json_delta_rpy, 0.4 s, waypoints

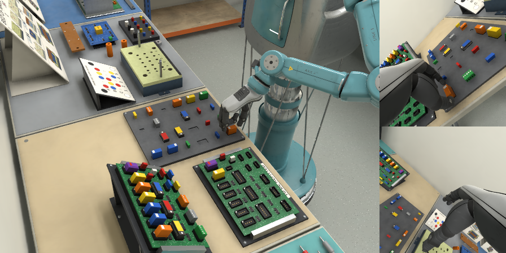R 467 69 393, 0 0 -100, 100 0 0, 96, tips 15 -12 123, 21 106 124, 4 106 125. L 390 238 30, 0 0 -100, -100 0 0, 21, tips 15 -22 124, 15 -73 126, 7 -43 74. Base. Camera 868 944 780, -32 -67 -67, -91 42 1

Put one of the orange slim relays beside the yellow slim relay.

{"right": {"position": {"x": 0.2, "y": 0.1, "z": 0.1}}, "left": {"position": {"x": 0.0, "y": 0.0, "z": -5.0}, "grip": 0.20, "thumb": {"thumb_x": 0.1, "thumb_y": -0.1, "thumb_z": 0.0}, "index": {"index_x": 0.0, "index_y": 5.0, "index_z": 0.0}, "middle": {"middle_x": 0.0, "middle_y": -0.1, "middle_z": -0.4}}}
